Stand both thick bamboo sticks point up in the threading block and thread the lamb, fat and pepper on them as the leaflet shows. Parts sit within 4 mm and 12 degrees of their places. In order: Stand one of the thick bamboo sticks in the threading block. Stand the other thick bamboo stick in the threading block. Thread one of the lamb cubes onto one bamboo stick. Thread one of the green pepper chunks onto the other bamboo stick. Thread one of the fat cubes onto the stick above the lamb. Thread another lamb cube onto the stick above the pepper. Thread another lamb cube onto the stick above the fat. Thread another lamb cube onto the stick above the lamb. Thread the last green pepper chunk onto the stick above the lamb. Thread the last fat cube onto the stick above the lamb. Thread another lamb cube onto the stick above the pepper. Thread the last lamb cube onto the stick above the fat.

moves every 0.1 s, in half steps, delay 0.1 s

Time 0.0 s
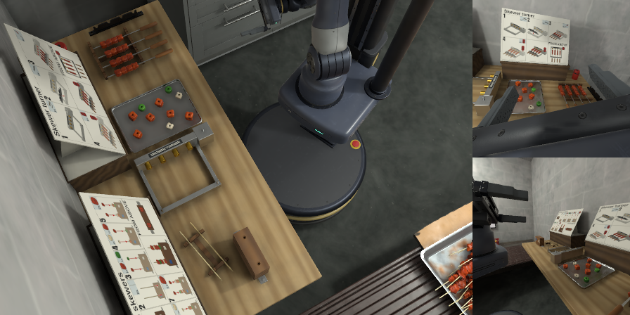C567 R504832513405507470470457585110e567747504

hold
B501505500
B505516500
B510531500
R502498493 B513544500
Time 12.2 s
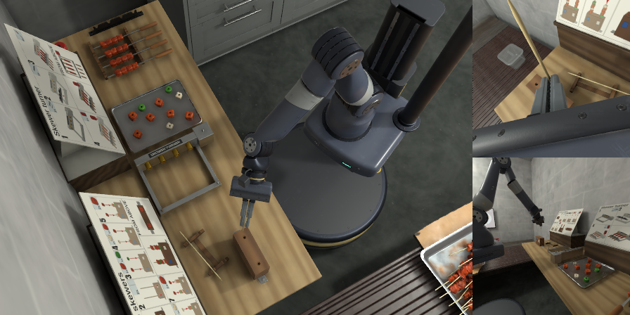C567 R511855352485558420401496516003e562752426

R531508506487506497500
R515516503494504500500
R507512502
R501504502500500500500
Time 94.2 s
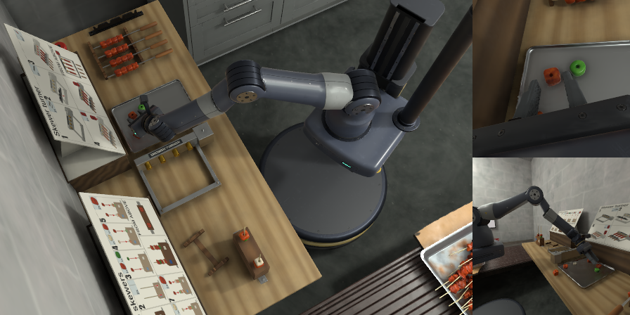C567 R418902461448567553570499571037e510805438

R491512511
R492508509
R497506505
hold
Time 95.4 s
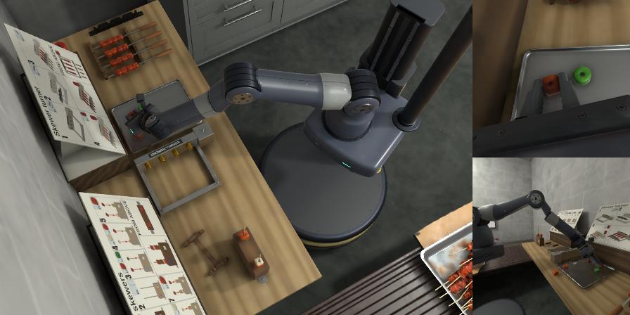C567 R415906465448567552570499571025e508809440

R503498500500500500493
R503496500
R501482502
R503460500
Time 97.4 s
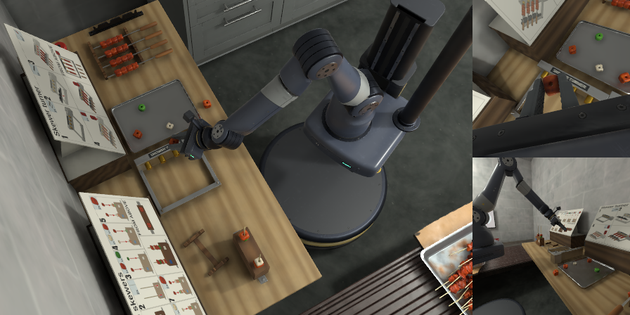C567 R459858415428567519524498597024e551757428

R579472426499472498500
R579474426499474498500
R580476425500474500500
R583478425500474500500
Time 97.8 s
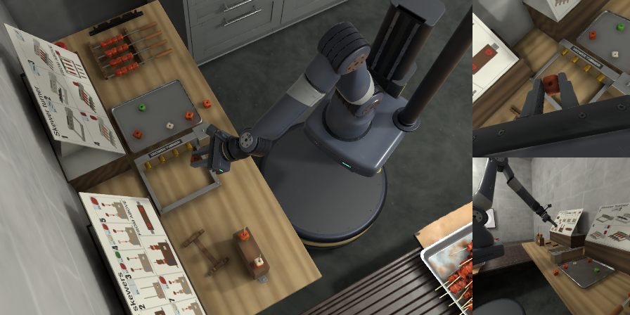C567 R476852398426567504505498600024e565750428

R583480425500472500500
R583482425499472498500
R586484425499472498500
R586486428500474500500
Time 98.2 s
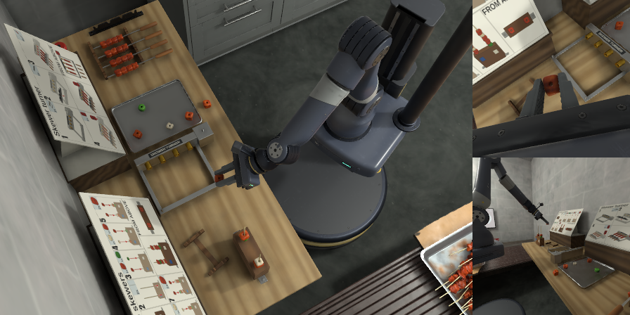C567 R494848382427567490485498599024e576747429

R587490427500472500500
R587490427499472498500
R589492428499474498500
R587492427500478500500
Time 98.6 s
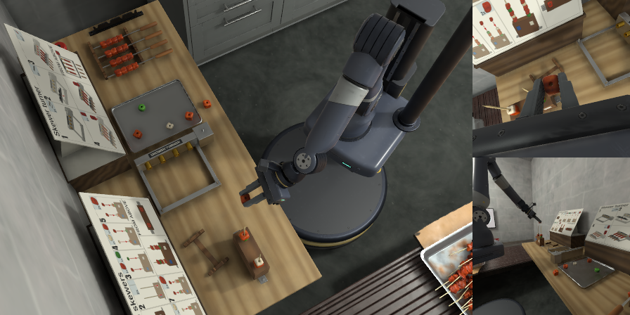C567 R510845368429567477467498595024e584745430

R581496422500482500500
R571500417499486498500
R553504414499492498500
R531508419500496500500
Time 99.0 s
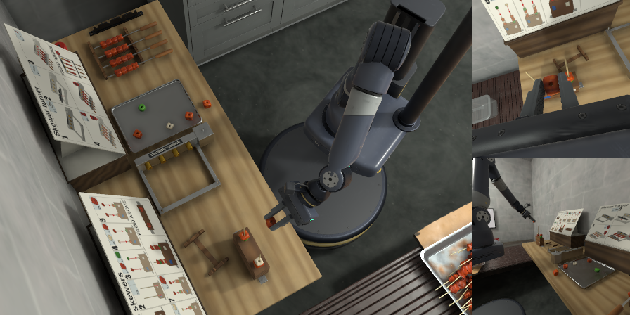C567 R527844350433567467455498589024e588746426

R514510439
R503508463
R500502484
hold
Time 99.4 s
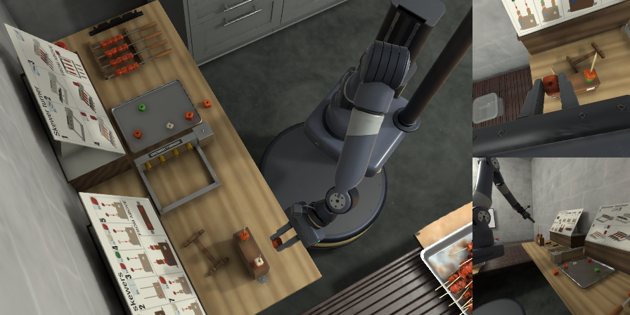C567 R531847336433567467453498588024e587749416

hold
hold
R498500501
R496500501
R486498496
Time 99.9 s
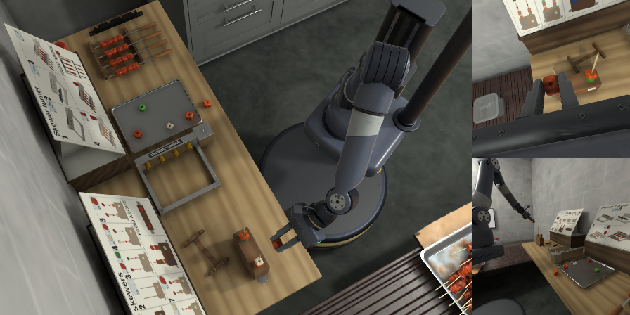C567 R531847336434567466453498588024e587749415

R474498491499500498500
R462500485
R455500480
R460508484
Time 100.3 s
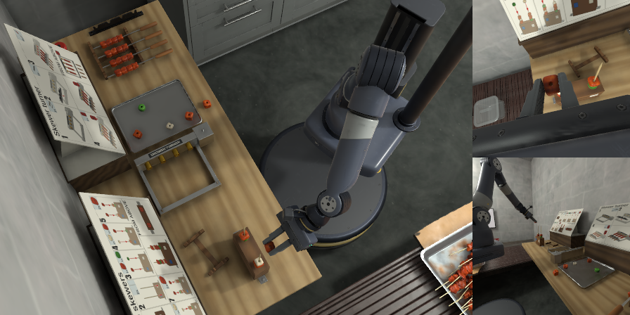C567 R526847334434567466453499588024e584750414

R473516489
R486524493
R494528500
R500532503
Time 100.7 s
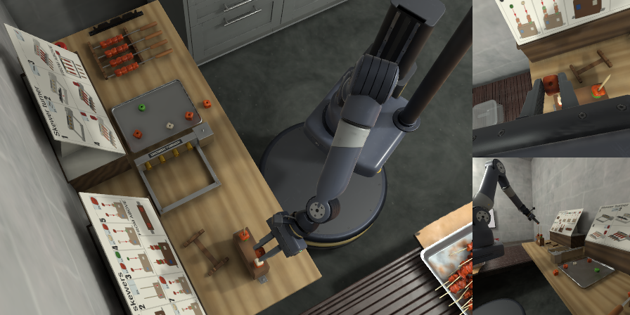C567 R520851331434567466453499588024e581753409

R503534503
R501548502
R501556502
R501562502
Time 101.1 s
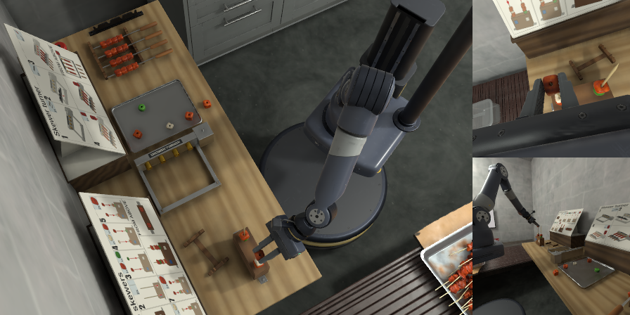C567 R520860331434567466453499588024e579756404

R503560503
R503550503
R501540502
R501526502
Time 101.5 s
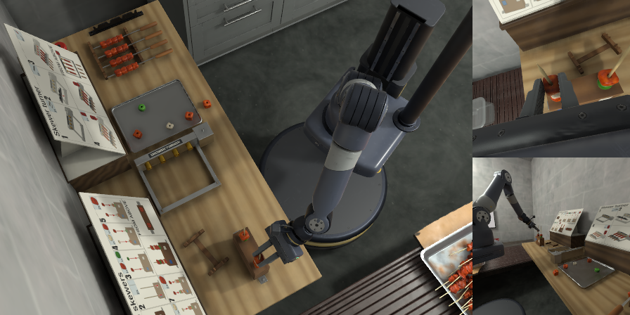C567 R520871331434567466453499588024e576762396

R501518502
hold
R500502503
R500502503500500497500
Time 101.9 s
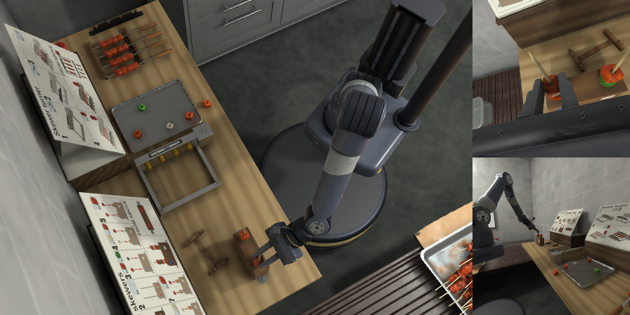C567 R521875331434567466453499588024e575764393

hold
hold
R500502503500500500513
hold
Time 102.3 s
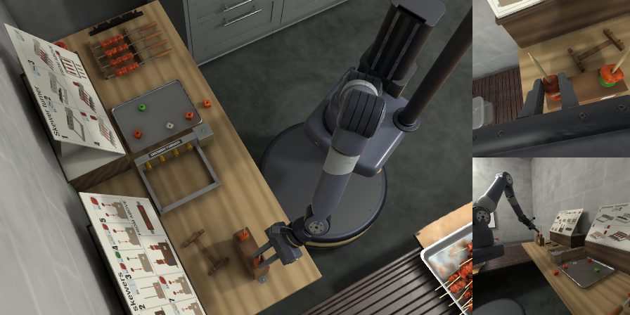C567 R521875331434567466453499588024e575764393

hold
hold
R503496503
R512488508
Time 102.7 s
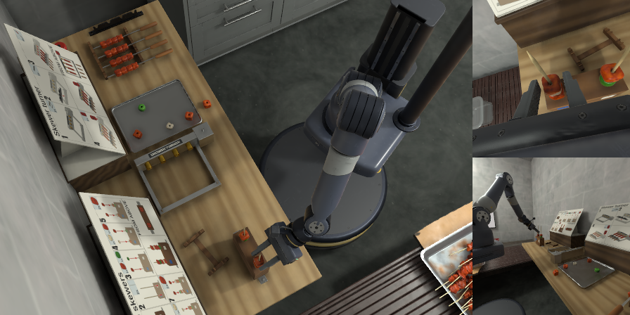C567 R521876331434567466453499588037e575764393

R524474516
R542454528
R552440540
R538440557502502499500
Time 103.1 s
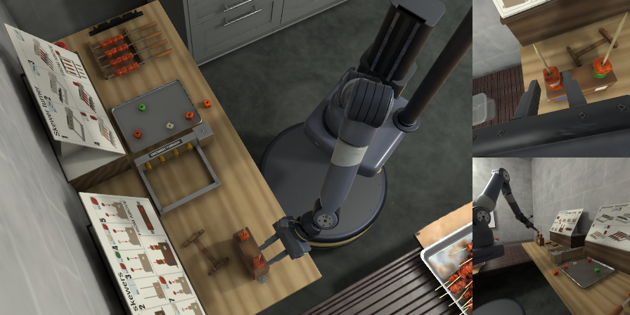C567 R527869335434567466453499588037e579760398

R505450569502506499500
R468466577500510500500
R439480583500516500500
R422490584500522500500
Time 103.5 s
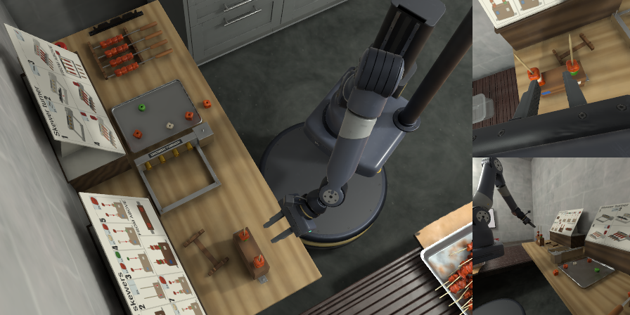C567 R528860347433567468456499590037e583751412

R417494582500526500500
R419498578500526500500
R419498578501528502500
R418502579501530502500
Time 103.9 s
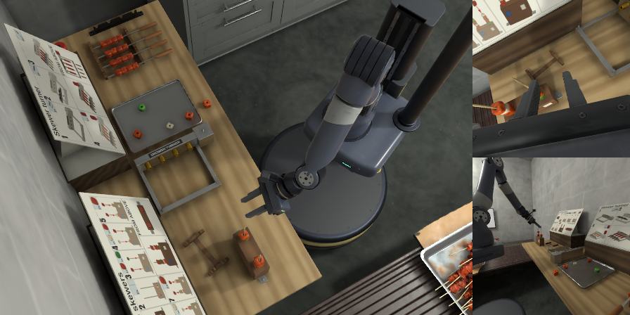C567 R510858367429568482475500597037e578749419

R416504581500530500500
R419506581500530500500
R419508581500530500500
R418510579501530502500
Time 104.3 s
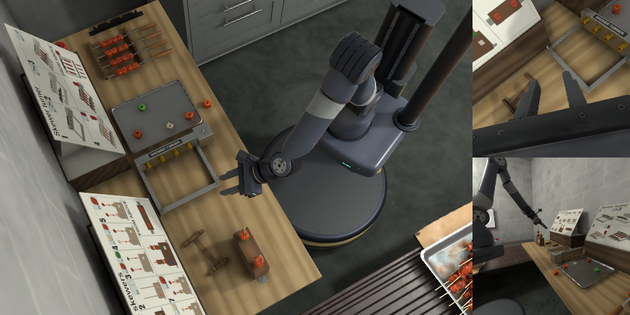C567 R493859385426568498497499600037e571750421

R419512578501528502500
R421516577500528500500
R422516578500528500500
R422518578501530502500
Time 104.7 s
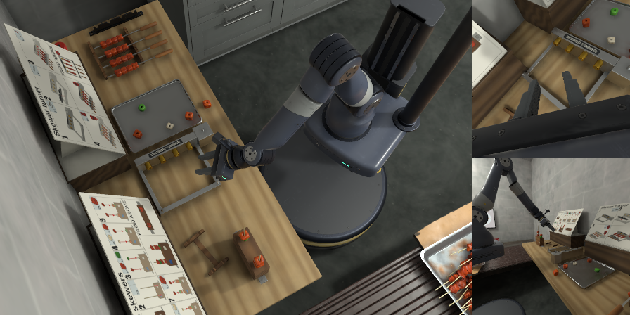C567 R475863402428568514518499598037e560754422

R422520575501530502500
R424524574500528500500
R424524577500528500500
R424526574500528500500
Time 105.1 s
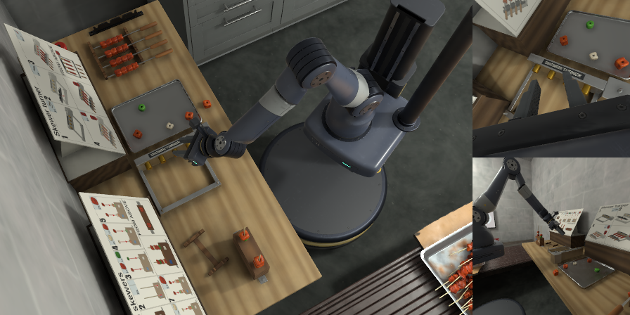C567 R459868419433568529539499592037e548760424

R425528573501528502500
R427530572501528502500
R425532573500528500500
R427538572500524500500
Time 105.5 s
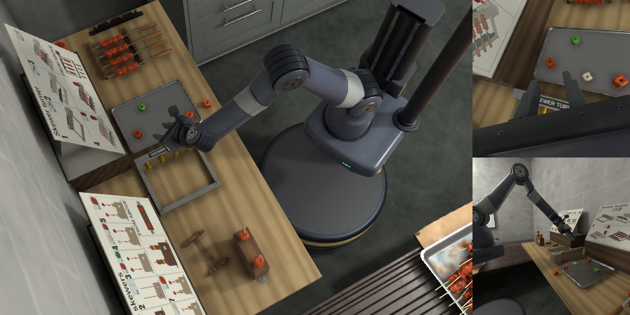C567 R445873433439568542555498583037e534770427

R432542568501520502500
R435554565501516502500
R439564559500512500500
R450568547498506501500
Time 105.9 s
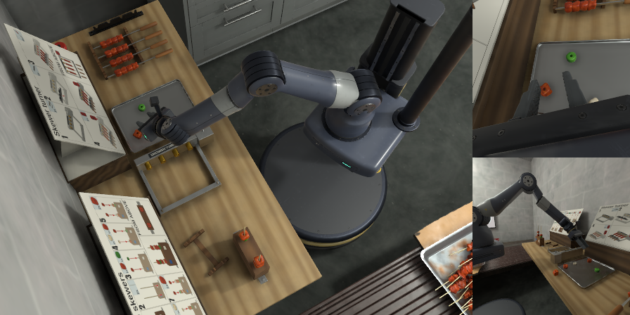C567 R429885451448568552569498572037e521784432

R463566536
R477550522
R487532513
R494512502
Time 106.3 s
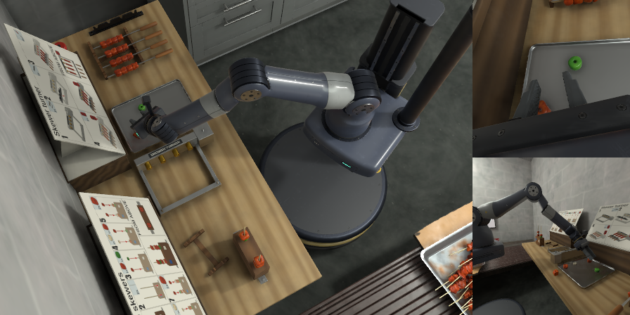C567 R421898458448568552570498571037e513798436

hold
hold
hold
R518498506500500497500
R537500510496498493500
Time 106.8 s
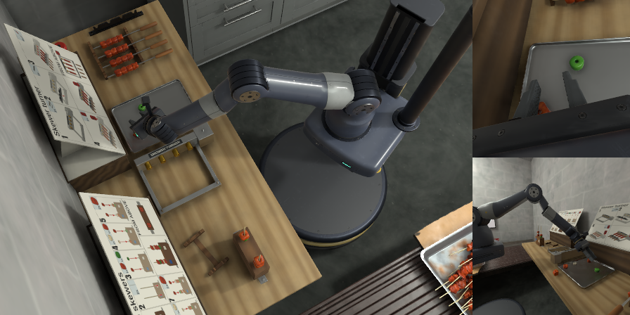C567 R421899458448568552570499571037e512800436

R558498517491492486500
R570498522488486479500
R572498523486480477500
R568498519485474482500
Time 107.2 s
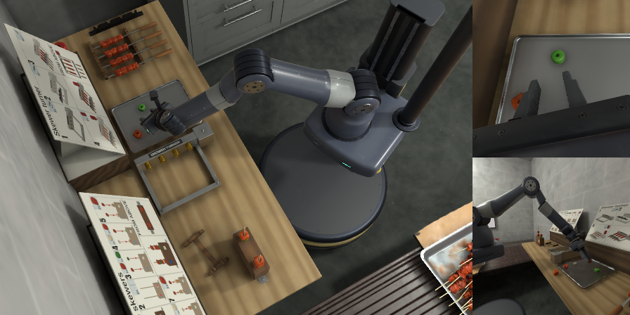C567 R432899461452575545566496575037e516791440

R565498519483470486500
R566498520484468490500
R565498519486468496500
R567498517487468500500
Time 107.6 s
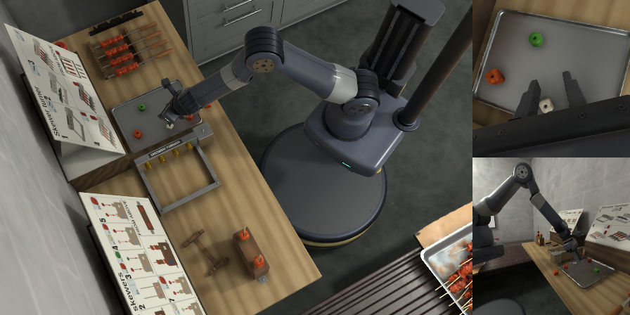C567 R446899464454585526548500588037e522780449

R568496519491468505500
R567496517494470508500
R567498514496472511500
R565498516500476513500
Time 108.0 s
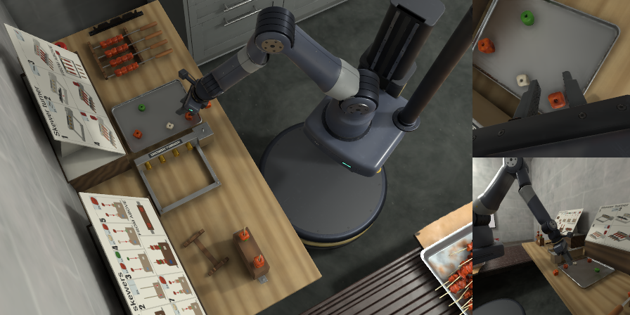C567 R460898468447585507526508596037e529772458

R567498517506480513500
R569498518509482511500
R574496519512486508500
R574496519511492507500
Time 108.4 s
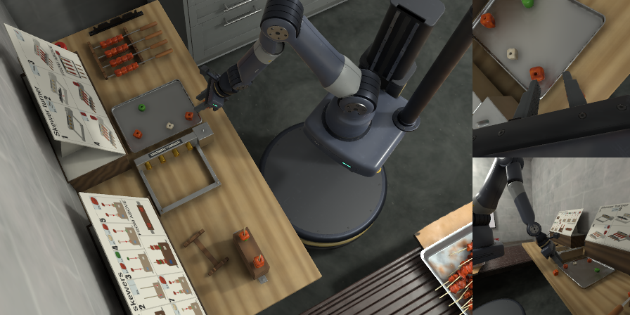C567 R475897471439579500509507599037e534769465

R557498518508496504500
R538498515506498500500
R519500507
R507500502
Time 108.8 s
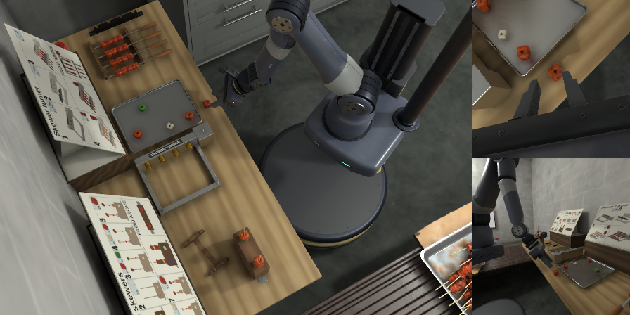C567 R486897474437577502505501600037e537767469

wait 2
R500500500
hold
R500502500
hold
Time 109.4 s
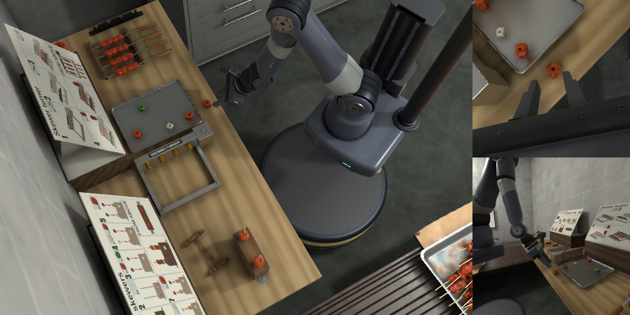C567 R488897475437578503505500600037e537767469

R499500498
hold
hold
R498502504501494502500
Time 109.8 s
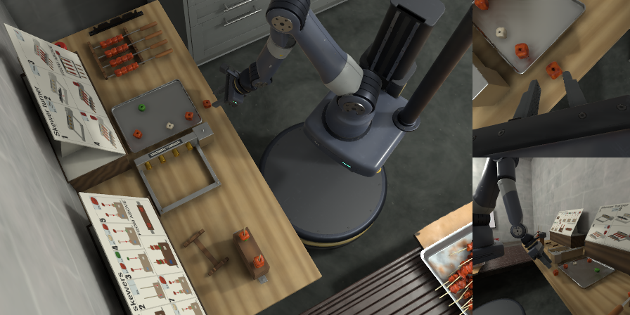C567 R488897475437578503505500600037e537768469

R495504507501486502500
R494504508500480500500
R494504508500476500500
R492506506500474500500
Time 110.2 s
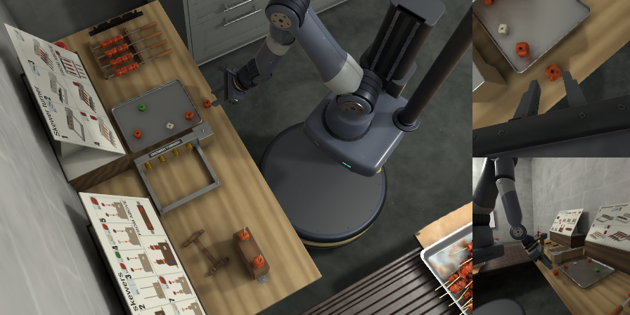C567 R486898476437577496494500600037e537769472

R493508504500476500500
R488512502500476500500
R486518499500480500500
R481524495500488500500
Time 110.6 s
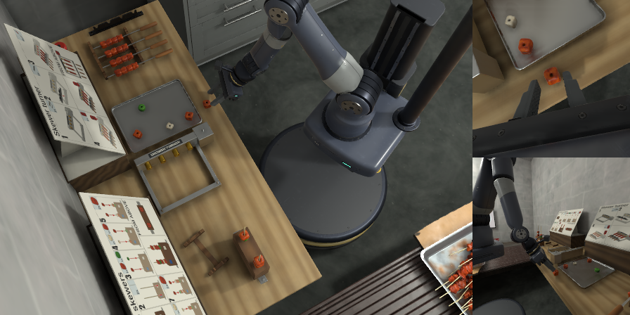C567 R484900477438577484476500597037e536771478

R478526492
R482522494
R488516495
R495508497
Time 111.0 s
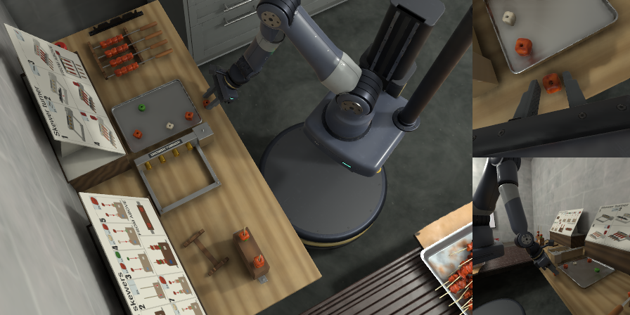C567 R480905476439577482472500596037e532777479

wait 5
R500498500
hold
hold
R502498499
hold
R502500499500500500493
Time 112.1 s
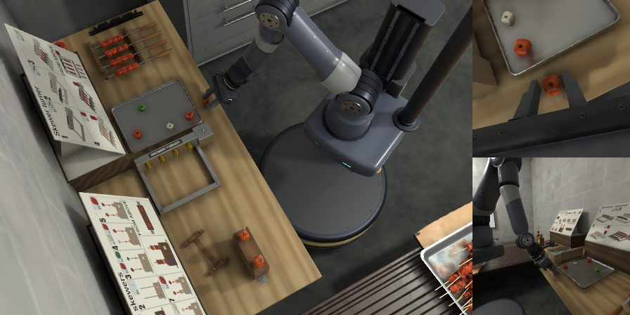C567 R479906476439577482472500596037e531778479

hold
hold
R500498500500500500493
hold
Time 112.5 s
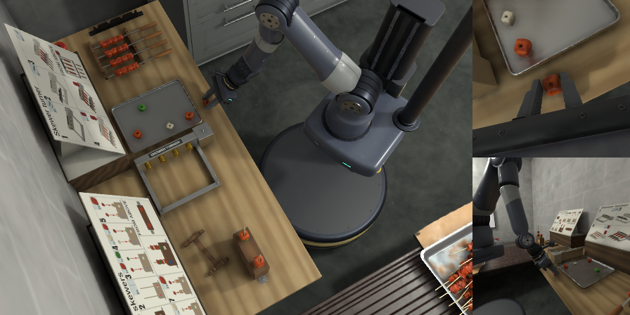C567 R479906476439577482472500596026e531778479

R502498499500500500493
hold
R502500499500500500493
R500490500
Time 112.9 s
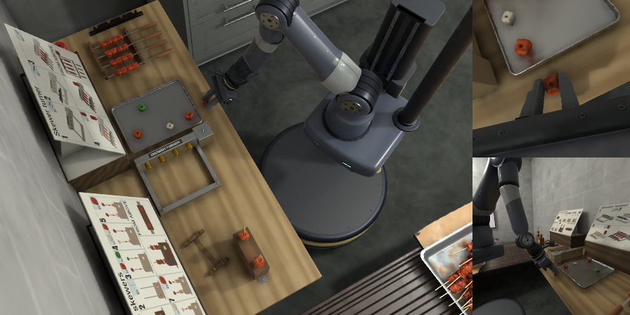C567 R480906476439577482472500596024e531778479

R500474500
R502450496501500502500
R505422491503502503500
R508408478504502505500
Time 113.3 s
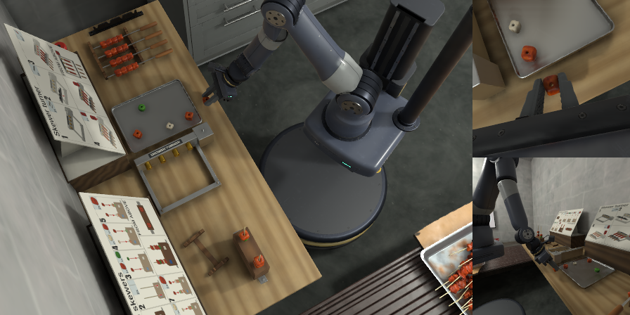C567 R480898475438577483473499596024e535773477

R513406460502502506500
R518414441502500506500
R522424427501498504500
R524438420500496503500
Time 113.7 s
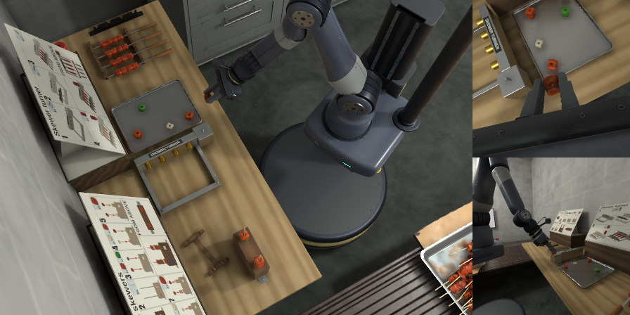C567 R482879466435575486474496596024e549758465

R526442413500494503500
R529446410500494503500
R531450409498494501500
R534454409498492501500
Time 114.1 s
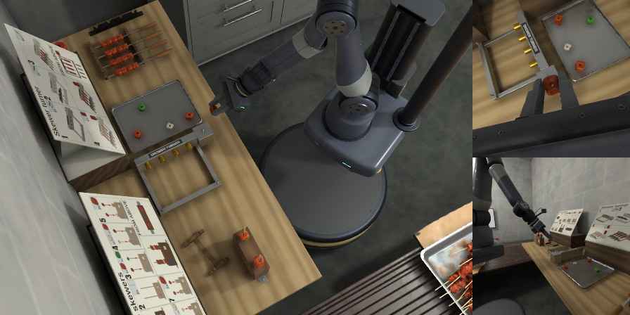C567 R488867447434574484471495595024e563749453

R537454407497492503500
R538458408497492503500
R539460407498492501500
R538464408499494498500
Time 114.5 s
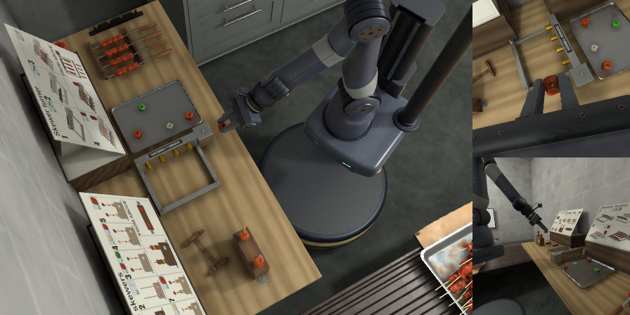C567 R494858430434573480466495594024e579744446

R543466404500494497500
R544470406500494497500
R545474405500492497500
R548478405497492497500
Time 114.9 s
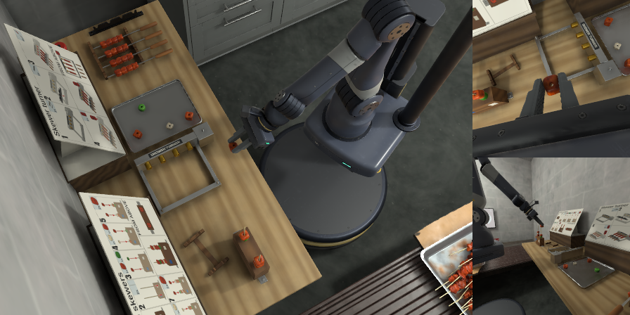C567 R504849407436573478462495592024e591743445

R549480406496490495500
R551484405496490495500
R553488404499490496500
R550492404500492494500
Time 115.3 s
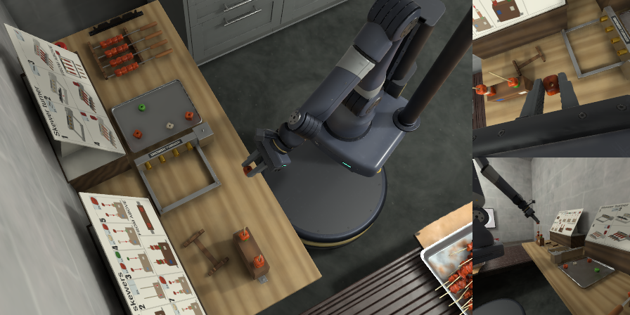C567 R514845387439574473456497590024e594743446

R544496403499494493500
R534502404499494493500
R524508410
R511512429500498497500
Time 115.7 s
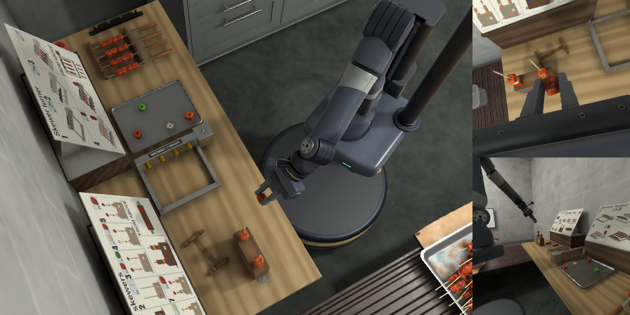C567 R522844366443577471452498588024e590743439

R503510453
R499504474
hold
R498500501
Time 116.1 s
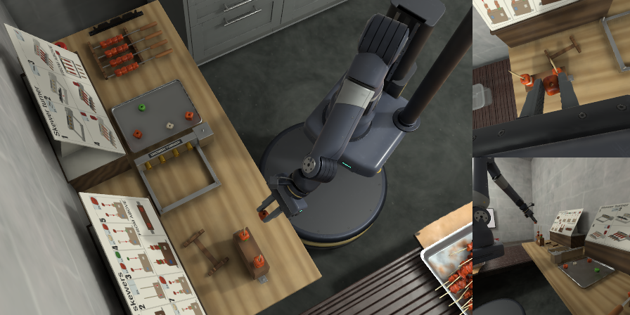C567 R523846357444577470452498588024e586745430

hold
hold
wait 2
R498500504
hold
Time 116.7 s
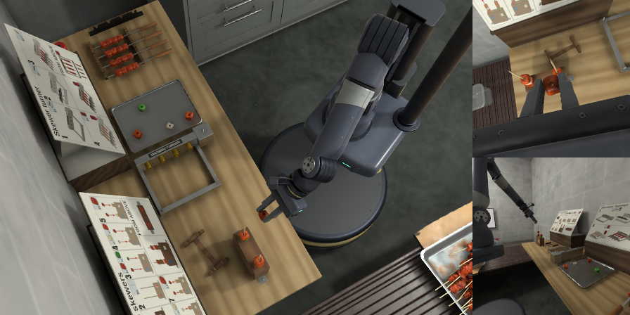C567 R523846357444577470452499588024e586745430

hold
hold
R486498493
R472498485
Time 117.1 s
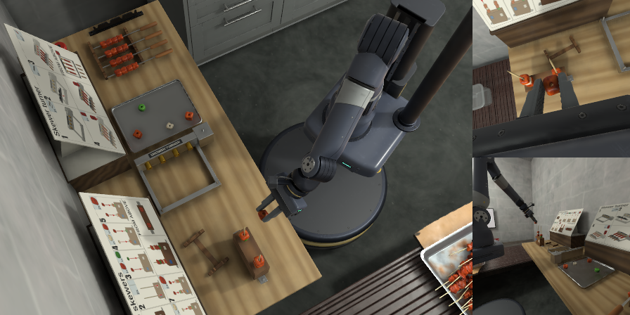C567 R522846357444577470452499588024e586745430

R459500479
R454500476
R456506479
R465514483
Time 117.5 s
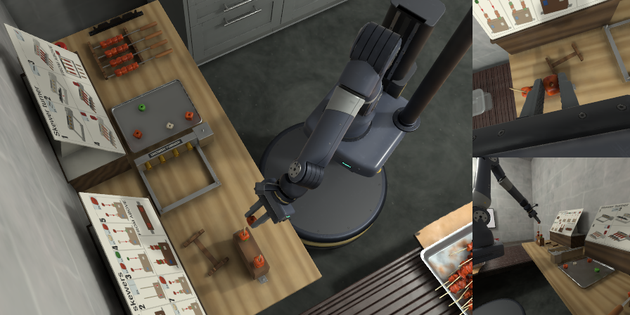C567 R515846353444577470452499588024e582747425

R478520490
R492526496
R498530501
R501534502
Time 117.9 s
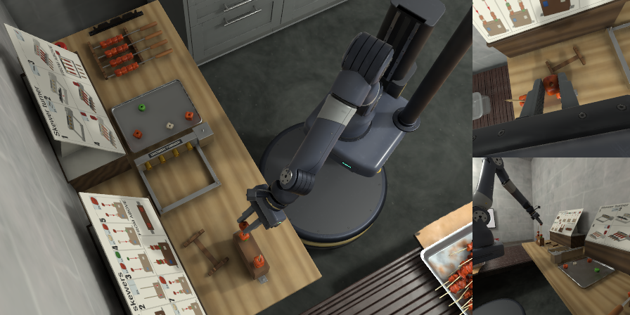C567 R510851350444577470452499588024e577749420

R501546502
R501560502
R501564502
R501562502
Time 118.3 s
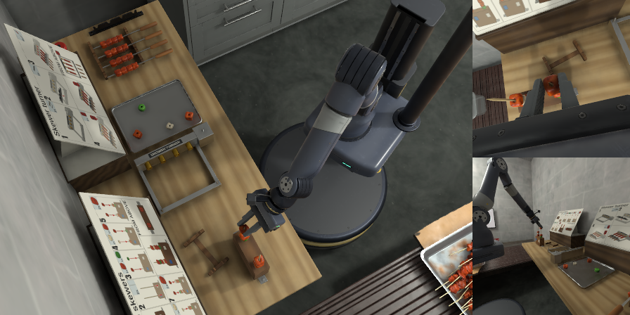C567 R510863350444577470452499588024e574752415

R503554503
R501542502
R501530502
R500518503
